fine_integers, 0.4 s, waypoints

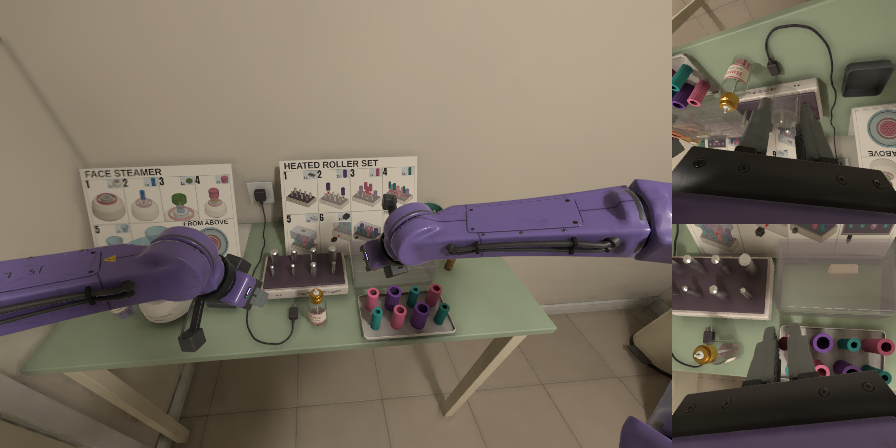R 503 -180 182, 53 4 -85, 10 -100 1, 14. L 466 81 180, 36 -25 -90, 56 83 0, 30. Base. Camera 134 -17 617, 75 -15 -64, -20 -98 0
50279,-17988,18175,-29978,-1514,-8637,1435,46595,8143,18047,7975,25829,-1858,2996,0,0,0

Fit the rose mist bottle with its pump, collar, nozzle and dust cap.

47980,-5670,18866,-28720,-5395,-8263,0,46659,8196,18021,7975,25829,-1872,2014,2,0,5
